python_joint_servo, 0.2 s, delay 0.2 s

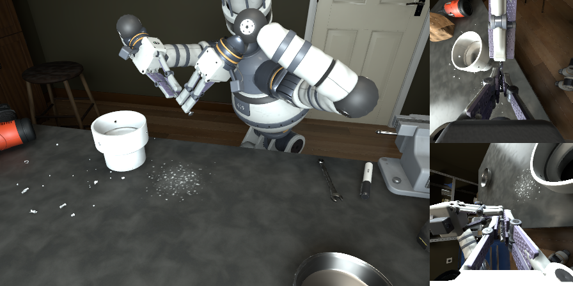R joints 117 8 124 75 -68 -70 -135, 430 153 160, -10 86 -50, 36 -43 -83, 9. L joints 154 66 90 113 -67 -79 -23, 419 205 141, 47 -40 -79, -88 -32 -36, 5. Torso joints 369. Camera 738 812 460, -46 -70 -54, -84 55 0
right.servo_j([2.040, 0.147, 2.162, 1.314, -1.188, -1.223, -2.353])
right.gripper.move(0.009)
left.servo_j([2.691, 1.150, 1.574, 1.971, -1.167, -1.382, -0.402])
left.gripper.move(0.005)
torso.move(0.369)

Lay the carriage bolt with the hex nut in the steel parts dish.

right.servo_j([2.107, 0.181, 2.051, 1.308, -1.077, -1.153, -1.395])
right.gripper.move(0.000)
left.servo_j([2.694, 1.150, 1.576, 1.969, -1.165, -1.385, -0.403])
left.gripper.move(0.000)
